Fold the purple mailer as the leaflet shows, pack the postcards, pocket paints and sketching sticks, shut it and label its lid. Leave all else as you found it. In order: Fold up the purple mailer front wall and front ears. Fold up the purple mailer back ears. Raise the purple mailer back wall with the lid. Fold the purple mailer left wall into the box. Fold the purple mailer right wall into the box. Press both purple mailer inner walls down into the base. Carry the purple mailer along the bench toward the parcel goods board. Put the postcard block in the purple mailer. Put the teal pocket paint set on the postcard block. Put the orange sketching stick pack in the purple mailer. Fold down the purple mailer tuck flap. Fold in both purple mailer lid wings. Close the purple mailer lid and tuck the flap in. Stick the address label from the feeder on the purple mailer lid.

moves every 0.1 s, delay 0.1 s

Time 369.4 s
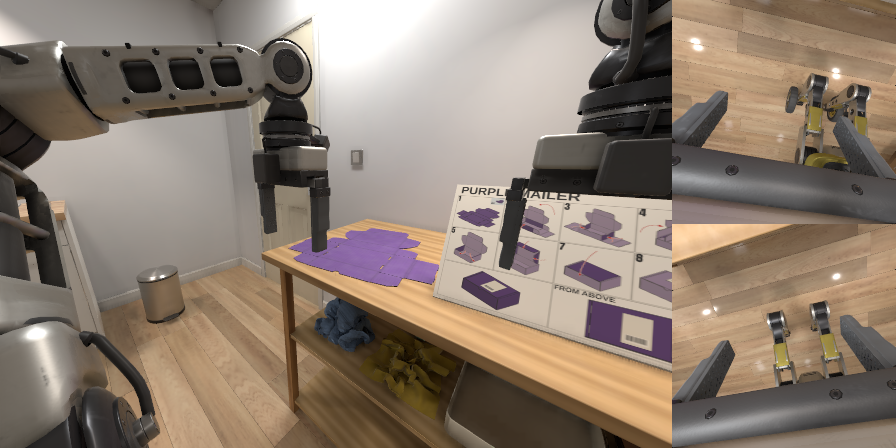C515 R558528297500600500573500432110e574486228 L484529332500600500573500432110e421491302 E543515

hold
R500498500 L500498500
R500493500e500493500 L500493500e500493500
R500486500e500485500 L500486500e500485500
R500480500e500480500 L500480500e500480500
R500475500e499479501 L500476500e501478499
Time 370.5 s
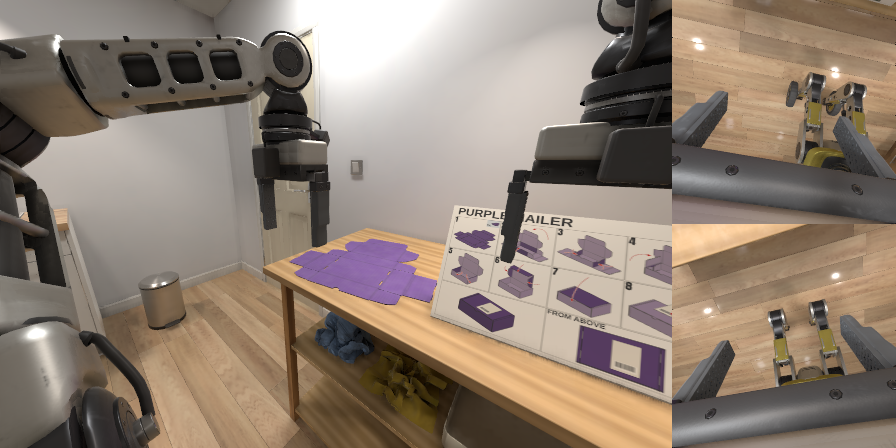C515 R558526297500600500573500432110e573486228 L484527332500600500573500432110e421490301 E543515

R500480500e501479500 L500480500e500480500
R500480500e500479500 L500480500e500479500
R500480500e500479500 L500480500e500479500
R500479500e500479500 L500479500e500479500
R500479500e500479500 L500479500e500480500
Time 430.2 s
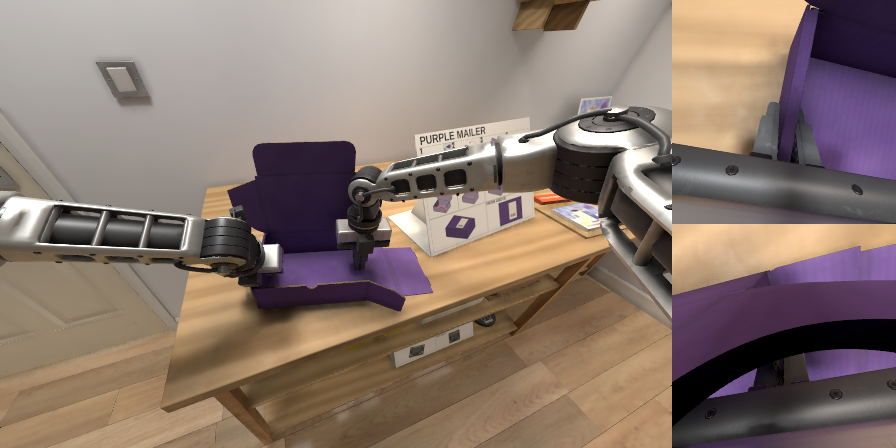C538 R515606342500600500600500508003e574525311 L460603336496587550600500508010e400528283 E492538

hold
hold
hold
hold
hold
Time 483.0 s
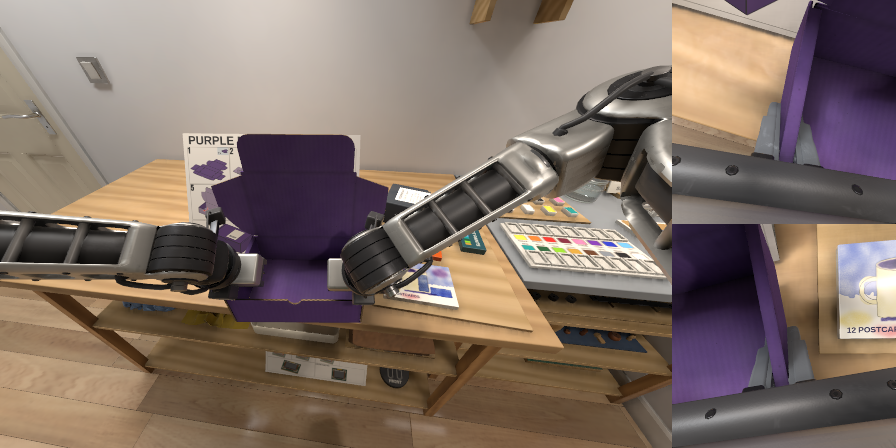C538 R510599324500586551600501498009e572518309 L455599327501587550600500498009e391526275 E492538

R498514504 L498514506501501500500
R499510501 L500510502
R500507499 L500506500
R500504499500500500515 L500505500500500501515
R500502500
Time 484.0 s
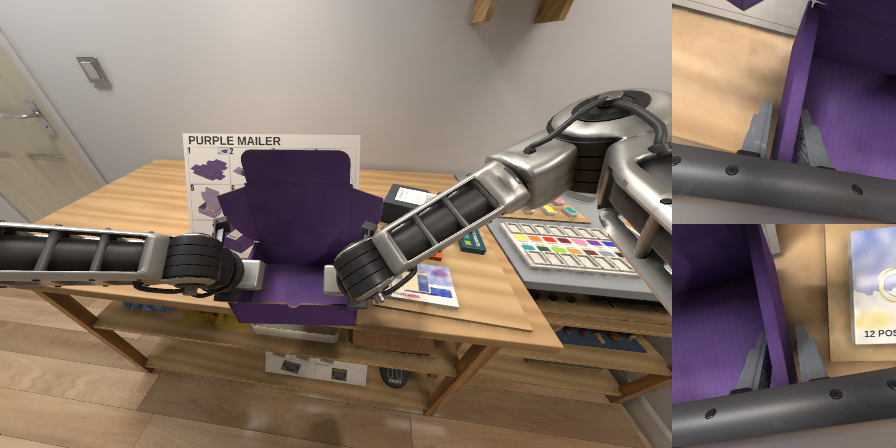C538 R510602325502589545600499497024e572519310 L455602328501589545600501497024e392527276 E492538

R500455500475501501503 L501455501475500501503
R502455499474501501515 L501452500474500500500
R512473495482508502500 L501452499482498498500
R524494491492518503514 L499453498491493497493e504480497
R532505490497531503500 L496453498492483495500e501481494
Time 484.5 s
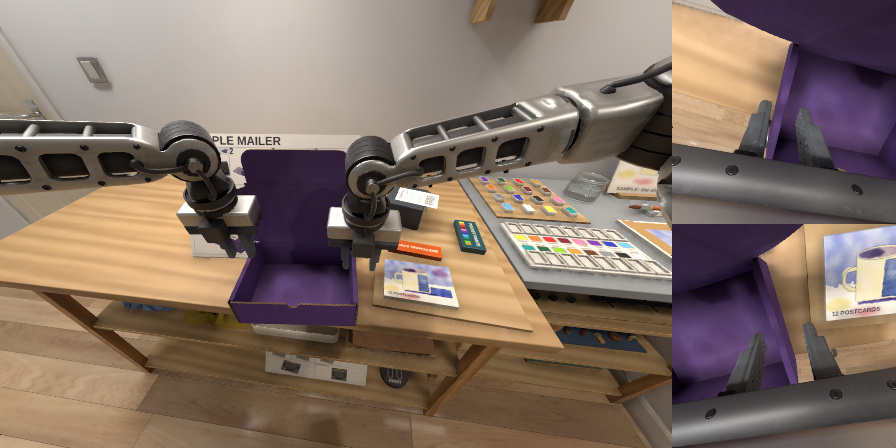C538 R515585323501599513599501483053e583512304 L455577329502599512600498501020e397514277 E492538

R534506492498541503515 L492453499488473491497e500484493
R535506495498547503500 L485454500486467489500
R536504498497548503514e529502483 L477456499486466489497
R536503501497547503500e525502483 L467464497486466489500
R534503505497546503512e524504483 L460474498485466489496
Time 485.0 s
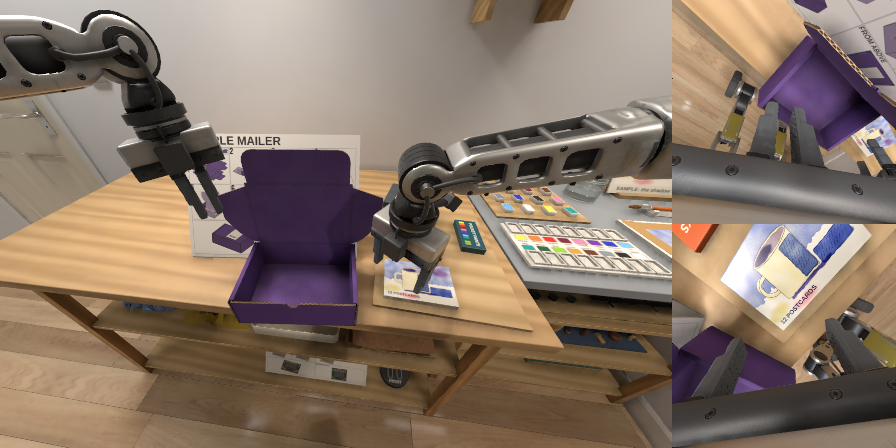C538 R535588321503600505546503411093e598514296 L442551328522597492577488563010e394508272 E492538

R531502508497544503500 L461481505485466490500
R529501511497540502510 L472483512486467490500
R526503511498535502500 L498482519486468490500
R522506510499529502506 L521480523487469490497
R516508507499517501500 L534480523488470491500
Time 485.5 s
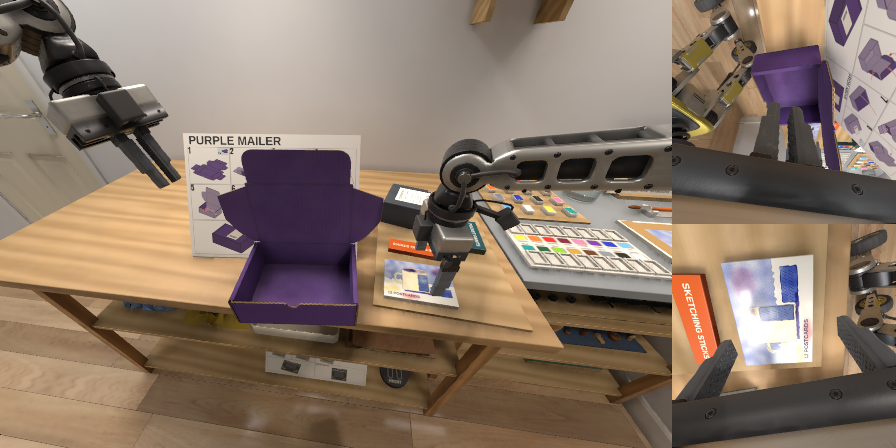C538 R549589326500600500486500401110e608518288 L437542335544589488531497595005e395509273 E492538

R510509504 L535482521488471491500
R504506502 L533484519489473492500e515493510
L531486517490476493495e513493507
L528487515493482494500e512496507
L524489513496489496500e514496508
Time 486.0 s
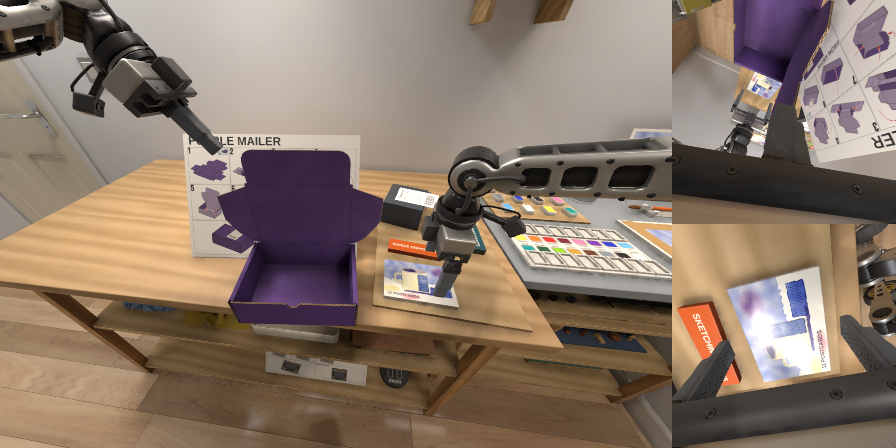C538 R551592327500600500481500402110e609519288 L454534345560580496487515598000e403506279 E492538

L520491511498495498500
L516493508
L509496504
hold
hold
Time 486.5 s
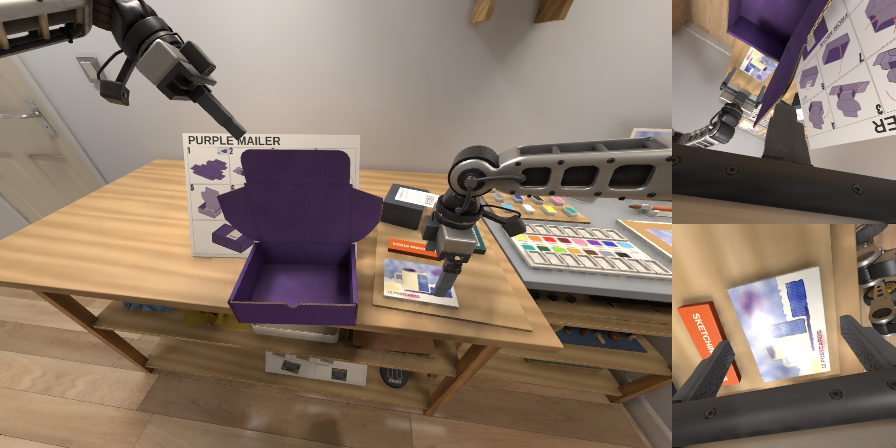C538 R551592327500600500481500402110e609519288 L461530348562579497482517597000e409505282 E492538

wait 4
R501500500
hold
hold
hold
R500512502495500501500
R500524504490500502500
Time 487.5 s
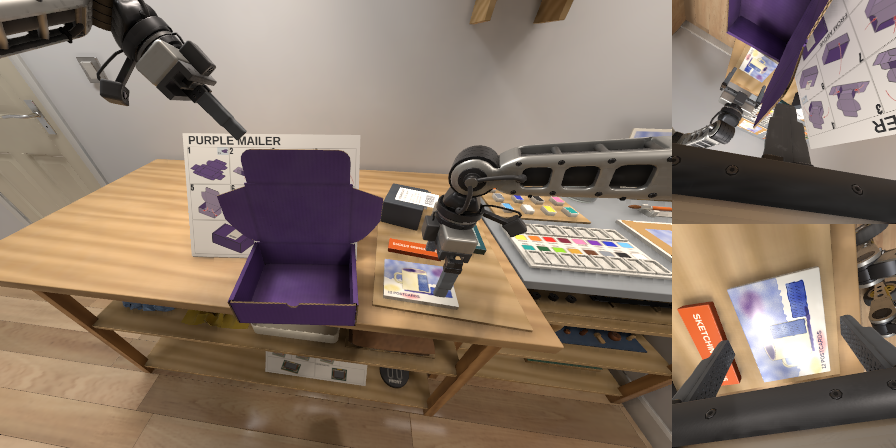C538 R551592327500600499481499402110e608520289 L461530348562579497483517597000e409505282 E492538

R500525503492500502500e491507511 L500500501
R500519501
R500513498503500500500
R500510497505500499500
R500507498507500498500
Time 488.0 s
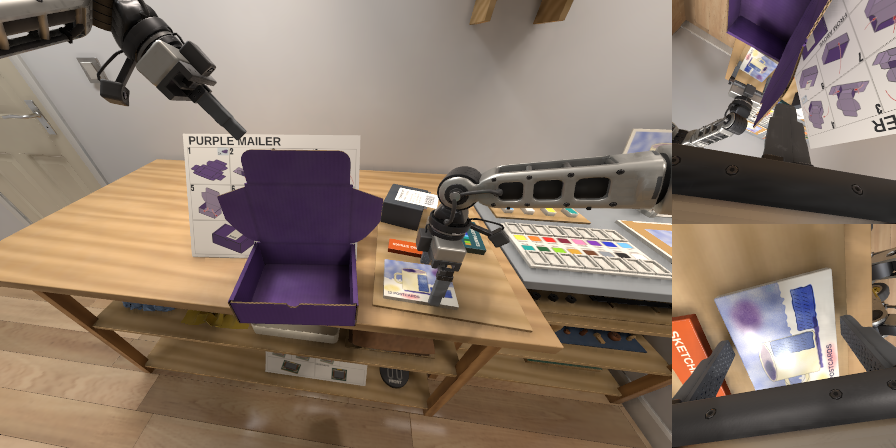C538 R551603328498600493481492402110e607523291 L461530348562579497483517597000e409505282 E492538

R500505500507500499493
R500502501505500500500
hold
R500500501500500499497
hold
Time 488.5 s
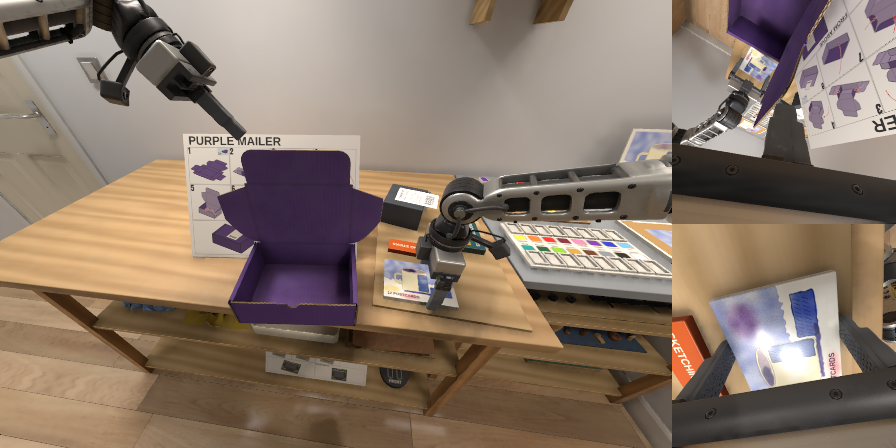C538 R551605328500600500481500402105e607523291 L461531348562579497483517597000e409505282 E492538

hold
R500499500
R500493500
R500483500
R499467499
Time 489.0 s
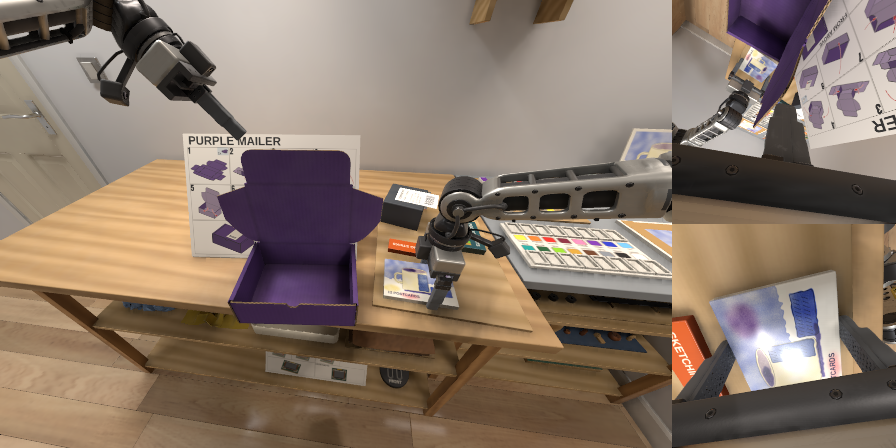C538 R551603328500600500481500402104e608522290 L461531348562579497483517597000e409505282 E492538

R498456497500499500500
R490456492500498500500e501483494
R479464487500497500500e493481501
R463479489500496500500e479483515
R449494495500496500500e463487528
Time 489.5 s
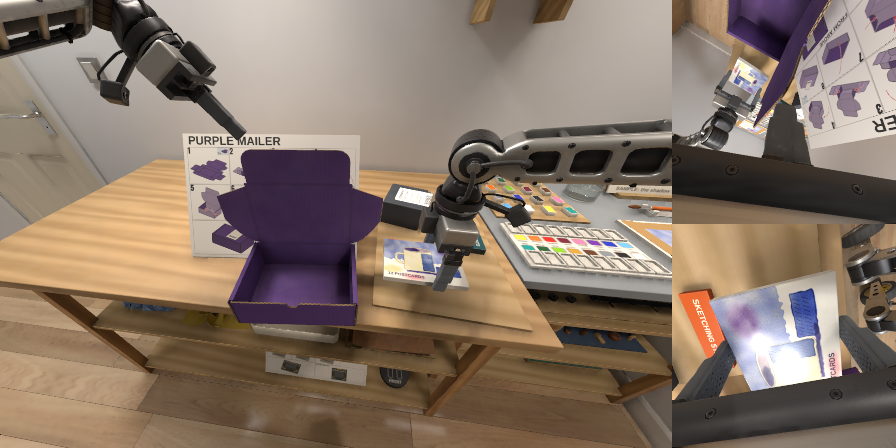C538 R542582324500600501486501401104e605514290 L461530348562579497483517597000e409505282 E492538

R442502500500496500500e455490532
R443503501500496500500e452493529
R445501502500496501500e452496525
R447502502500496501500e453497520
R450502503500497501500
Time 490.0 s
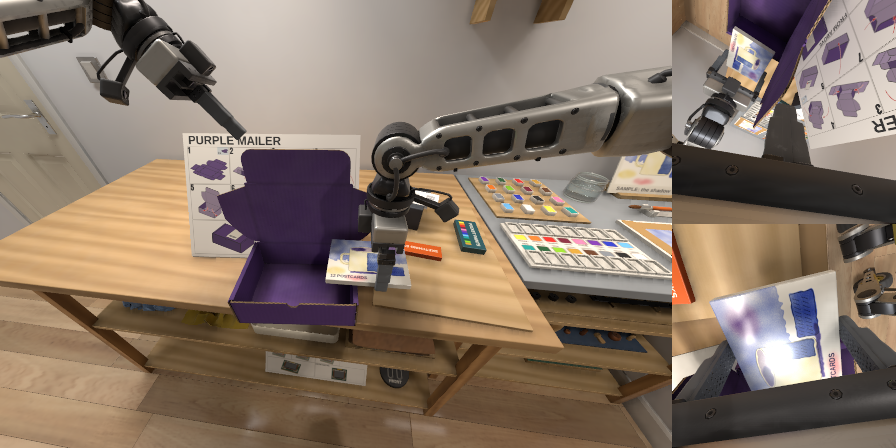C538 R515583324500600500492500400104e579510305 L461530348562579497483517597000e409505282 E492538

R453501503500497501500
R459500502
R464501502500498500500
R471501502
R477501502
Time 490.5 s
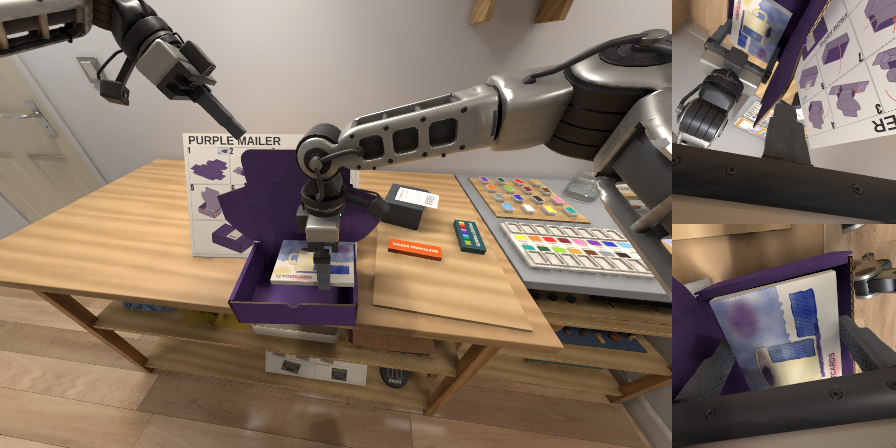C538 R492584325500600500497500400104e559512310 L461530348562579497483517597000e409505282 E492538

R488500501
R496499500
hold
hold
R501519501
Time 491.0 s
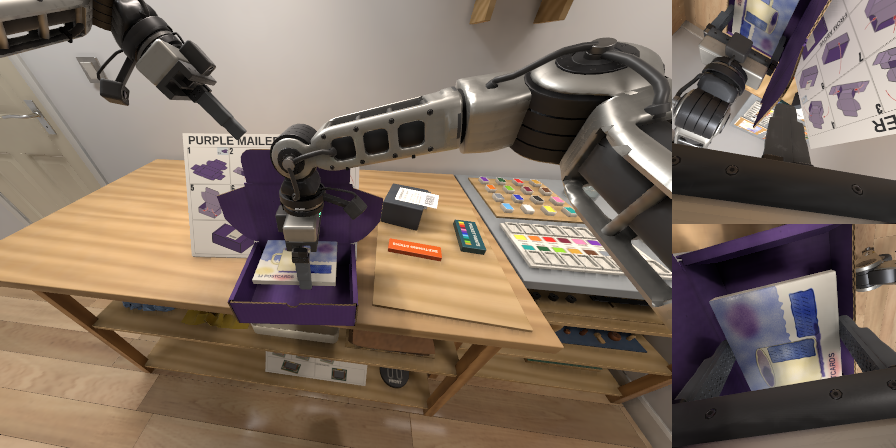C538 R488584326500600500497500400104e556512310 L461530348562579497483517597000e409505282 E492538

R501537501
R501546500
R500542500
R500530500
R500515500
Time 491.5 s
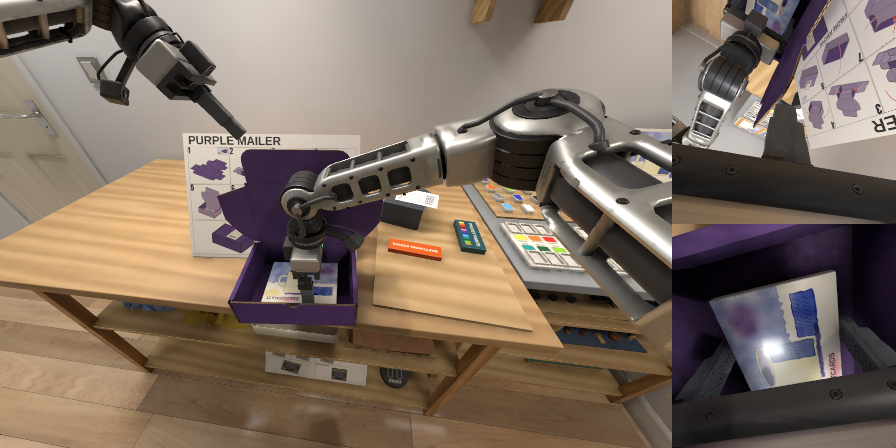C538 R488604326500600500497500400104e554523312 L461530348562579497483517597000e409505282 E492538

R500506500
R500503500500500500505
hold
hold
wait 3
R500489500
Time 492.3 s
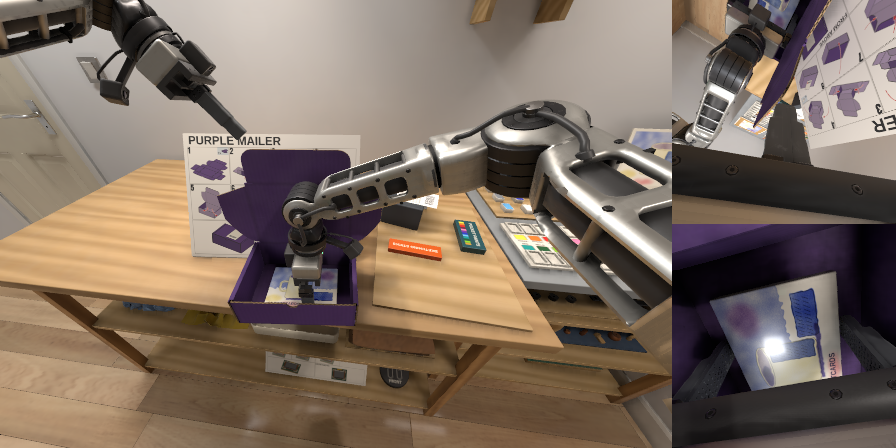C538 R488606326500600500497500400109e554524313 L461530348562579497483517597000e409505282 E492538

R501477499e505483497
R505463499500499500500
R513456497500497500494
R527458495500491500500
R541467493500483500497
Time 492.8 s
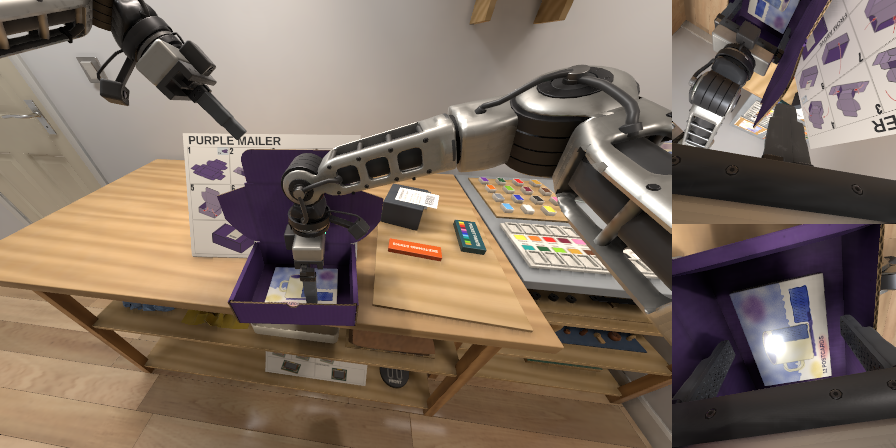C538 R492589325500600500500500400103e562513310 L461530348562579497483517597000e409505282 E492538

R552481492500479500500
R558492493500478500497
R561498499500478499500e556503479
R562500507500478499497e552506476
R560501515499478499500e546510476
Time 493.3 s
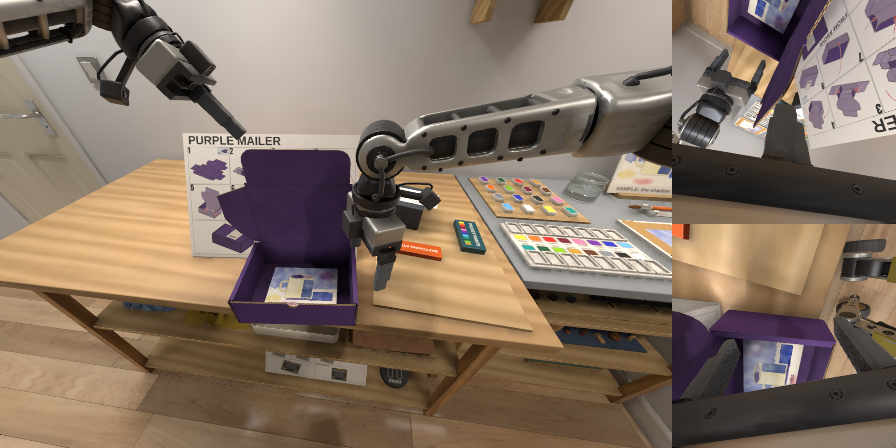C538 R521582323500600501538501408095e592512300 L461530348562579497483517597000e409505282 E492538

R559501521499478499496e540512476
R556501527500478499500e531512479
R553500530500478499497e524511482
R550500532500478499500e516509487
R548500533500479500500e510507492
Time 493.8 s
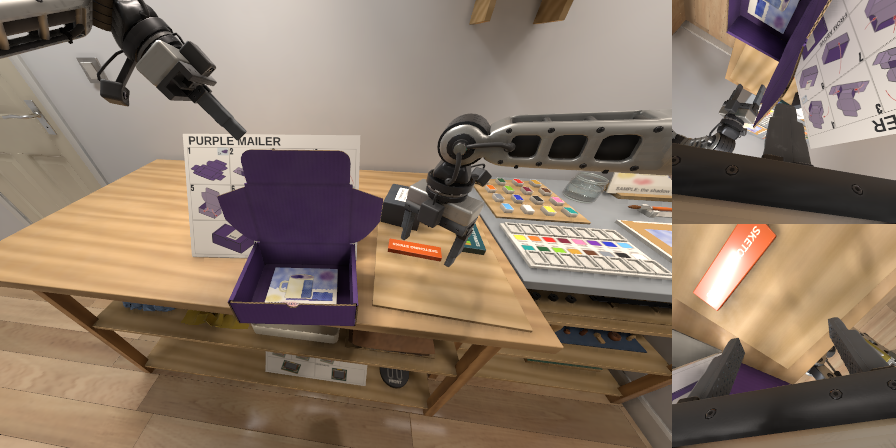C538 R554582337500600500574500433088e608518289 L461530348562579497483517597000e409505282 E492538

R545501534500480500500e505505496
R543502533500480499495
R540503531501481499500
R537503530501482500500
R534506527501484500500
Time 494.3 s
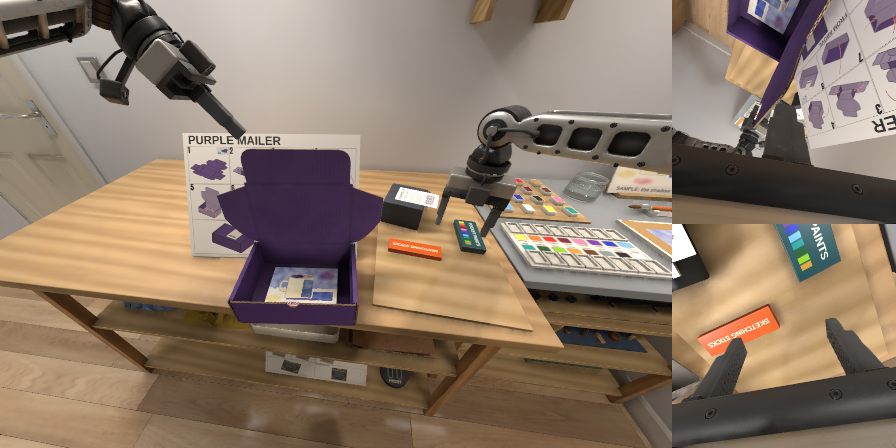C538 R575583353499600500592501460083e608522289 L461530348562579497483517597000e409505282 E492538

R531508525500486499496
R527511522500490499500
R522513518
R515516512
R509516507
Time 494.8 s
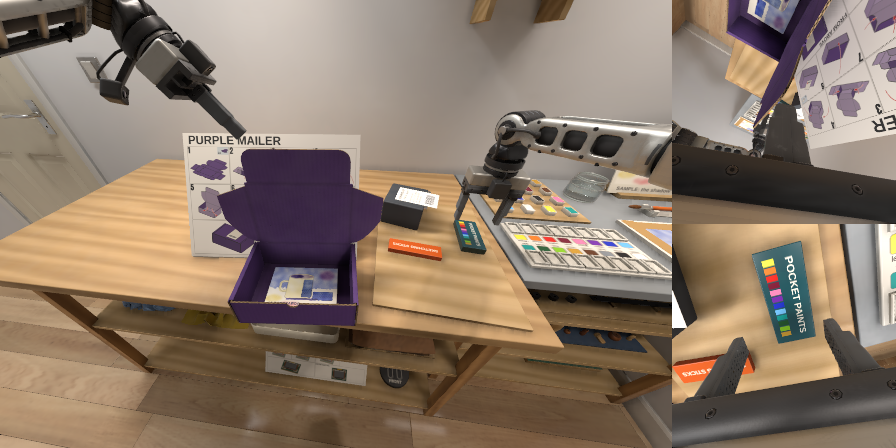C538 R590588364500600499597500476079e604526294 L461530348562579497483517597000e409505282 E492538

R504511503
hold
hold
hold
hold
R499513502501499500500
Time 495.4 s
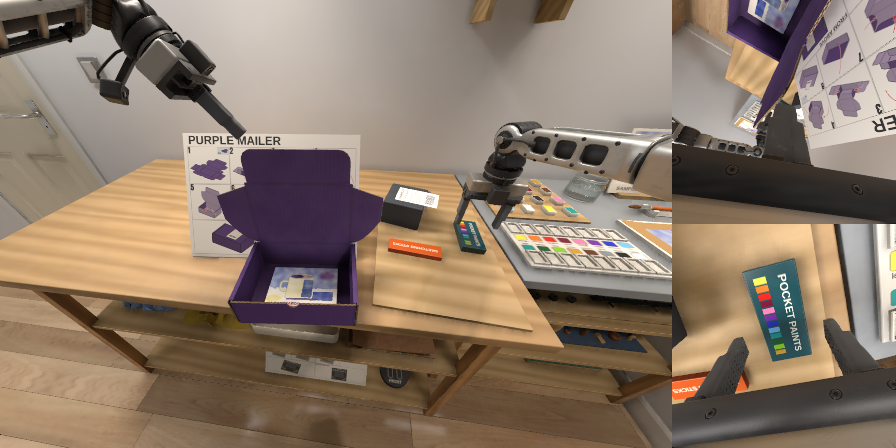C538 R592592365500600500597500476079e603527295 L461530348562579497483517597000e409505282 E492538

R499526503
R499529503500499500500
R500522501
R500513500
R500507500500500500475
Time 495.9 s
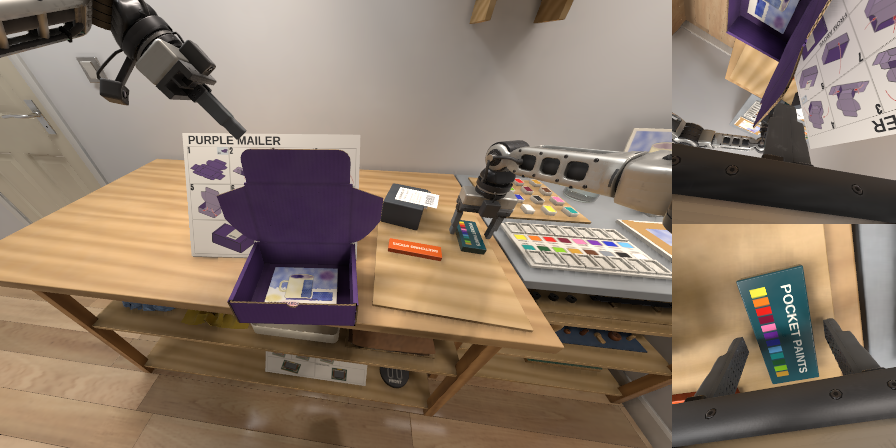C538 R591603366500600500598500478079e602532296 L461530348562579497483517597000e409505282 E492538

hold
R500501500
R500500500500500500497
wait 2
R500499500
R500493500
R499483499e502488497
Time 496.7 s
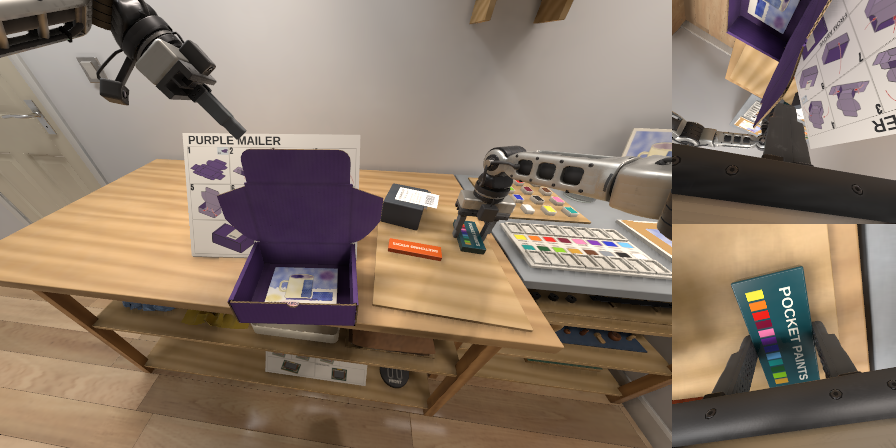C538 R591603366500600500598500478055e602532297 L461530348562579497483517597000e409505282 E492538

R494470495
R488461490500501500500
R478463482500508500500
R469470476500515500500
R462479470499519500500
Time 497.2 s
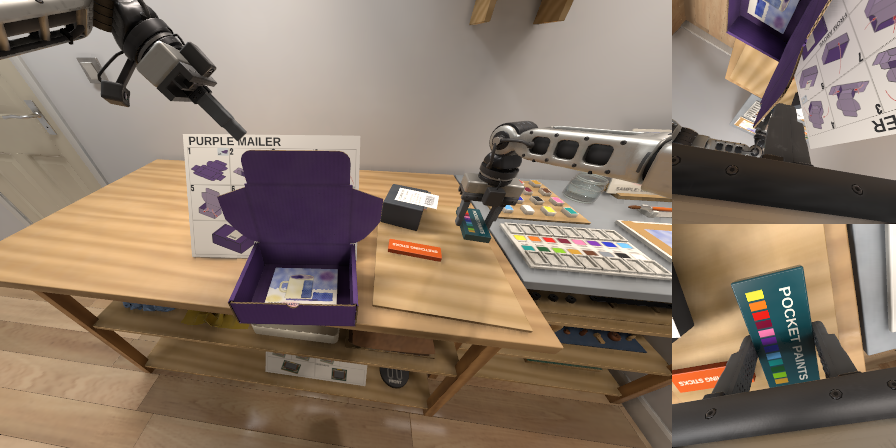C538 R584588361500600501595500470055e607523291 L461531348562579497483517597000e409505282 E492538

R458486467499520500500
R456492466499521501500
R456496465500521501500e501491496
R454498466500521501500
R452499467499521500500
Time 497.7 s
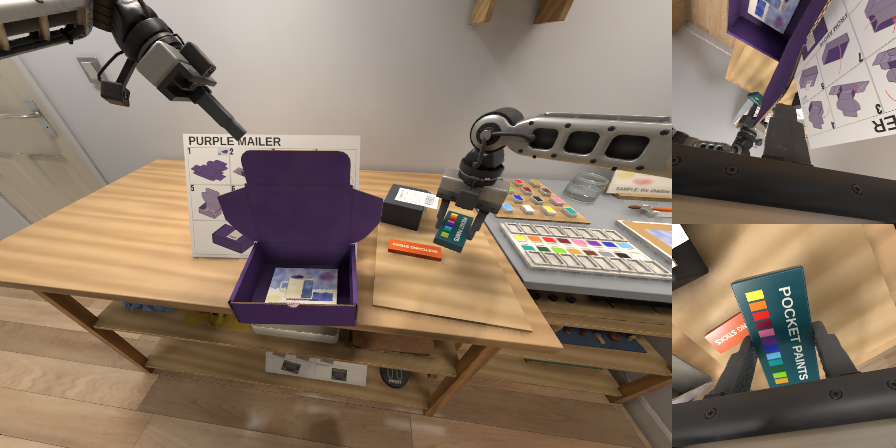C538 R562582343500600501578500437055e608519289 L461530348562579497483517597000e409505282 E492538

R451500470499521500500
R450501474500520501500
R449501478500520501500
R449501481500520501500e467488521
R448501485500520501500
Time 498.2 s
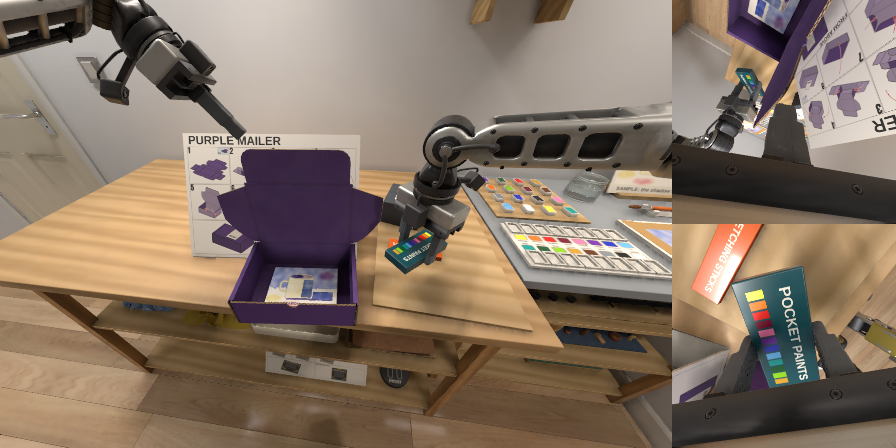C538 R535582329500600500549500413055e596514298 L461530348562579497483517597000e409505282 E492538

R449501489500519500500
R451501492500519500500
R453501495500518501500
R455501497500516501500
R458501499500515501500e460495509
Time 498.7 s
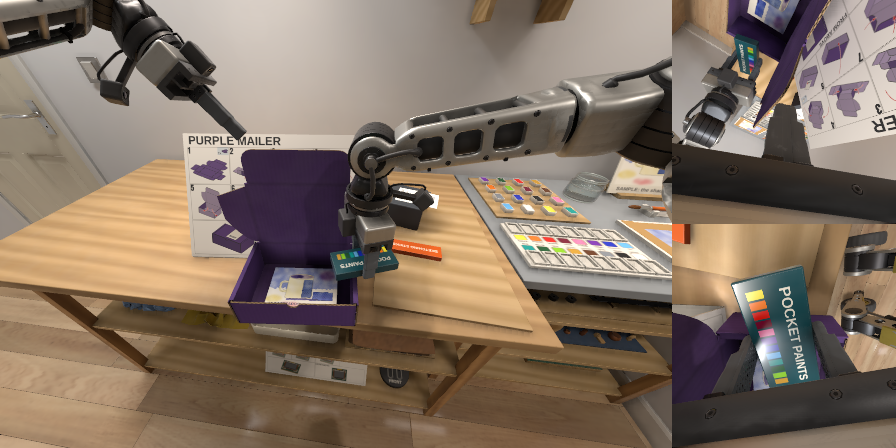C538 R508583324500600500517500401055e574512307 L461530348562579497483517597000e409505282 E492538

R461501501500514500500e462497507
R464501502500512500500e465500505
R468501502500507501500
R472501503
R477501503
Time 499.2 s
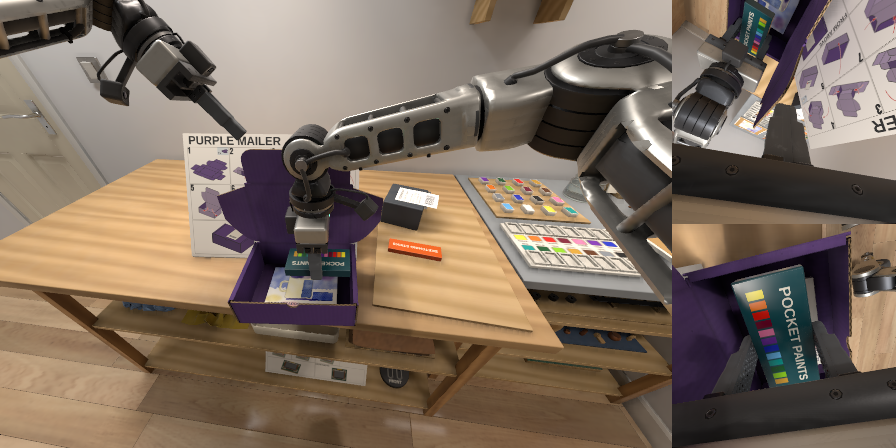C538 R489584325500600500497500400055e556512310 L461530348562579497483517597000e409505282 E492538

R481500503
R489500502
hold
hold
hold
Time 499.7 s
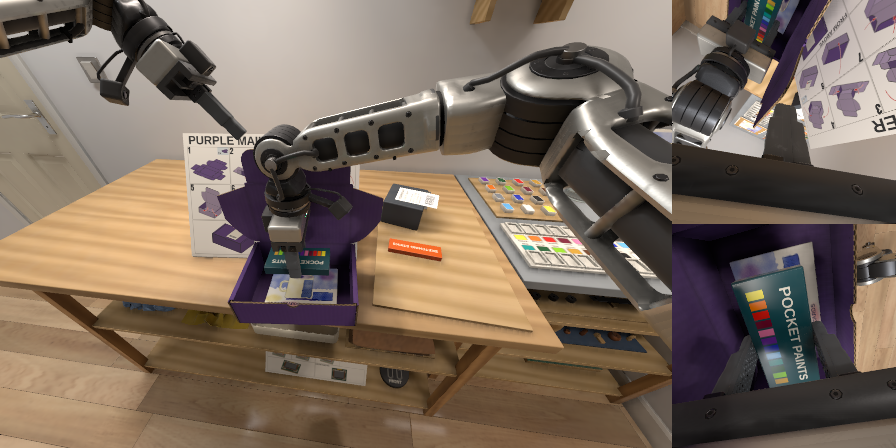C538 R482584326500600500498500400055e551513310 L461530348562579497483517597000e409505282 E492538

R500515500
R500531500
R500539500
R501536500
R500525500
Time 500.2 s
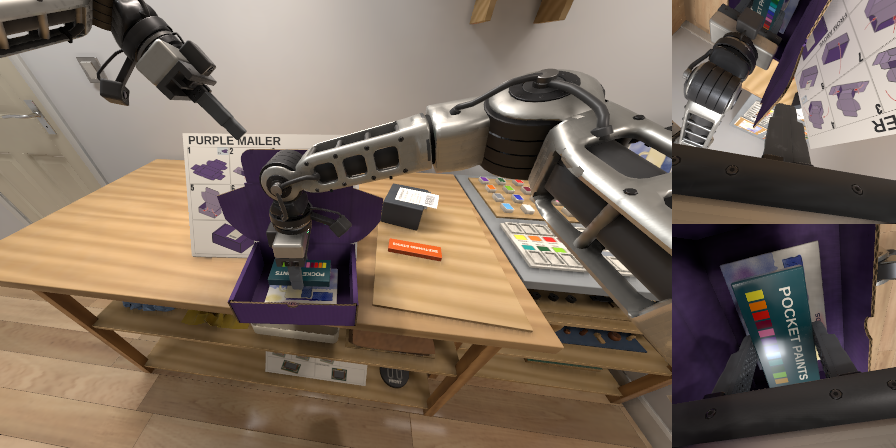C538 R482597326500600500498500400055e549520312 L461530348562579497483517597000e409505282 E492538

R500513500
R500506500
R500504500500500500516
hold
hold
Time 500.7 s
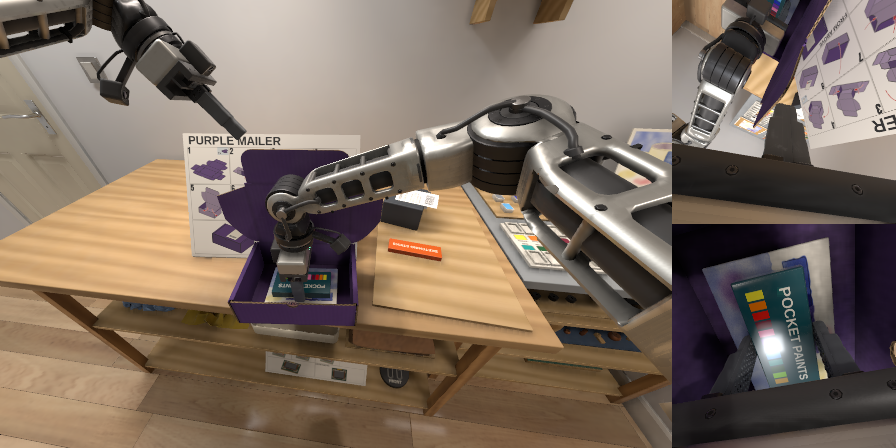C538 R482603326500600500498500400071e549523312 L461530348562579497483517597000e409505282 E492538

hold
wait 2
R500486500
R501472500
R505460499500501500500
R512456497500501499497e515472494
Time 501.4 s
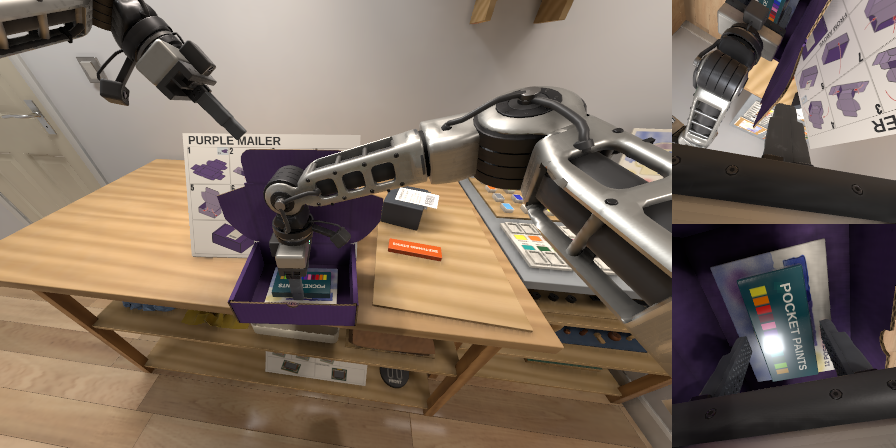C538 R483593326500600500497500400071e551517311 L461530348562579497483517597000e409505282 E492538

R526459496500503500500
R539467494500504500500
R549479493500505500500
R554489492500504499500
R558496494499505499500
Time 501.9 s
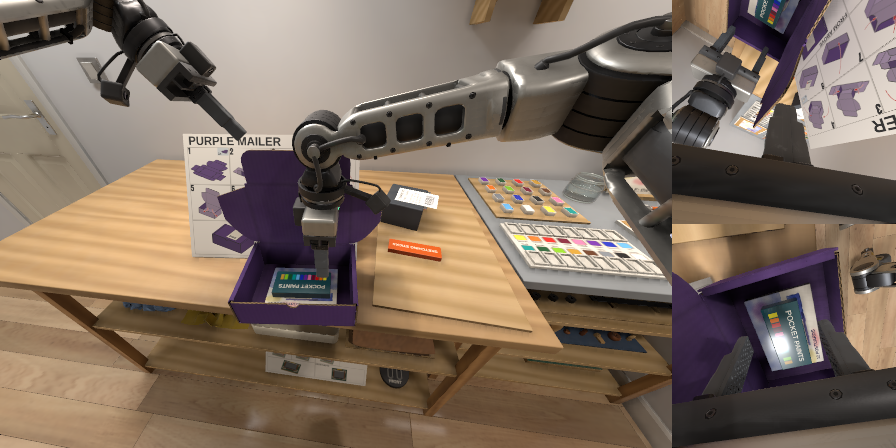C538 R504578322500600501490501400068e573507306 L461531348562579497483517597000e409505282 E492538

R559499499499505500500e553501480
R557500508500505500497
R553500517500505499500
R547501528500504499500
R540501536500504500500
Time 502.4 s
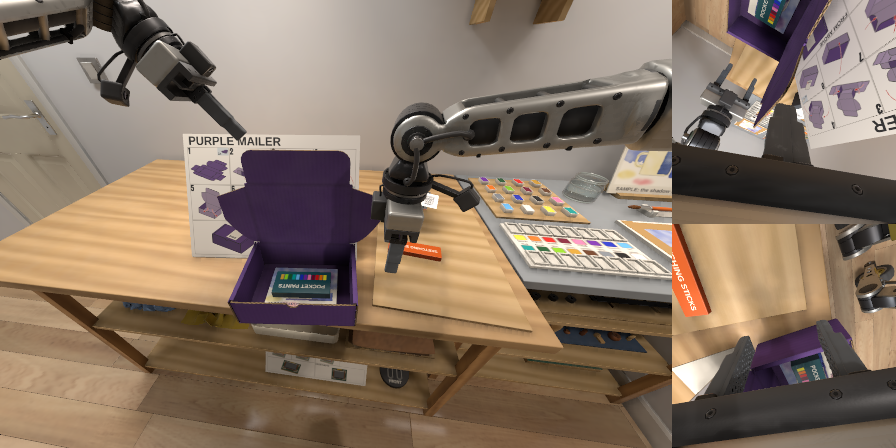C538 R531577327500600501482501402065e597511296 L461531348562579497483517597000e409505282 E492538

R532502540500504500500
R526504541500504499500
R522510538500504499497e493505507
R519515533500504499500
R514521525
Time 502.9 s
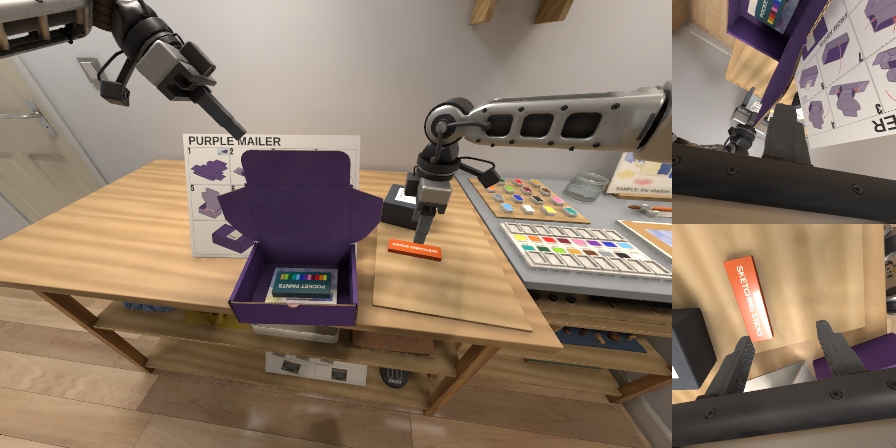C538 R547580347500600500475500403062e597515297 L461531348562579497482517597000e409505282 E492538

R509525518501501500500
R505524510
R502520504
R501512501
hold
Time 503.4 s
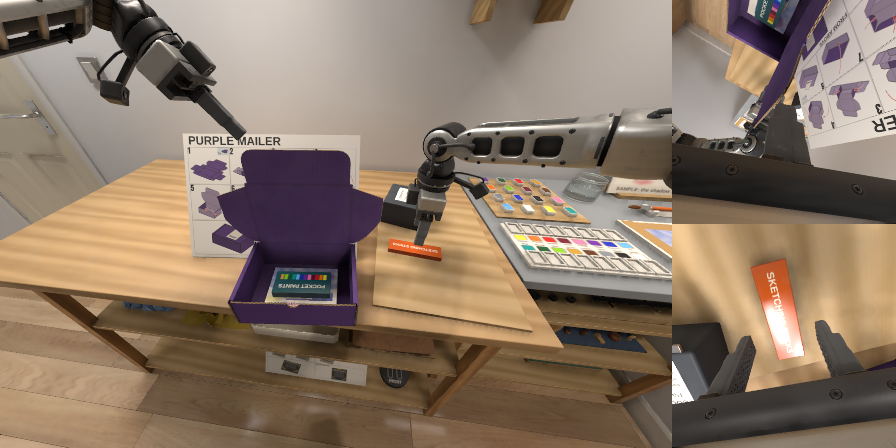C538 R550592354500600500473500404062e595520300 L461530348562579497483517597000e409505282 E492538

R500500500
hold
R500502500
R500516501500501500500
R500529502499501500500
R499528501
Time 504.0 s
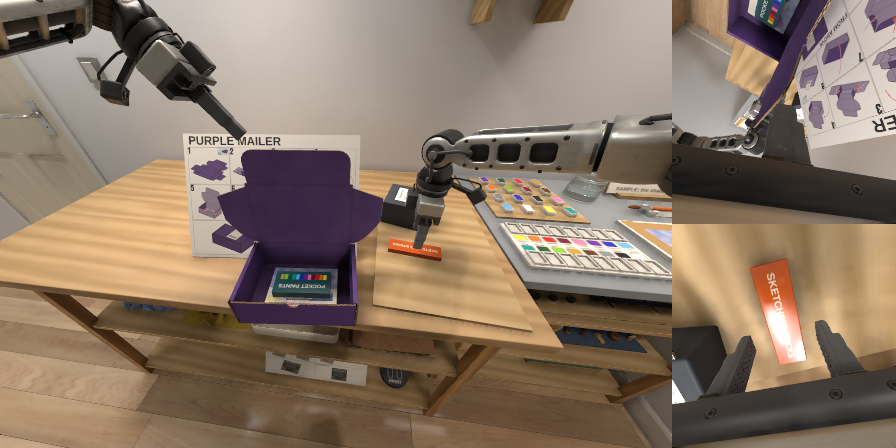C538 R551597354500600500472500404062e595523301 L461530348562579497483517597000e409505282 E492538

R499519501
R500511500
R500506500500500500475
R500503500
hold
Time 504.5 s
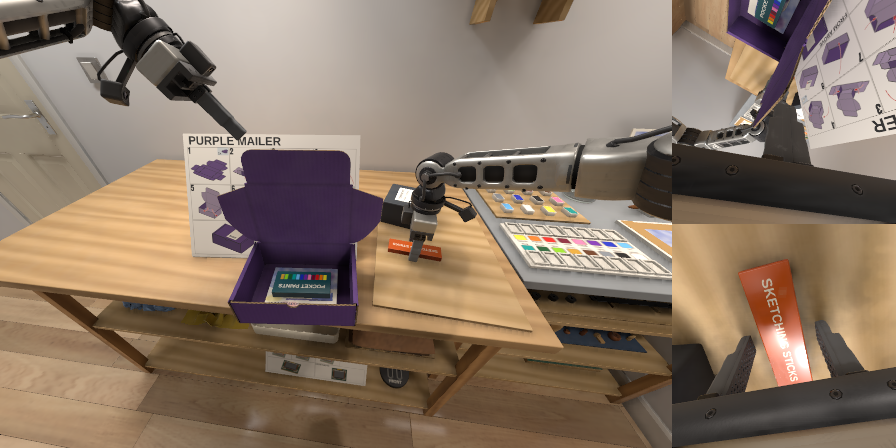C538 R550605354500600499472500404039e594526302 L461531348562579497483517597000e409505282 E492538

R500500500500500500497
R500499500
R500492500
R500482500
R500467498e505484494
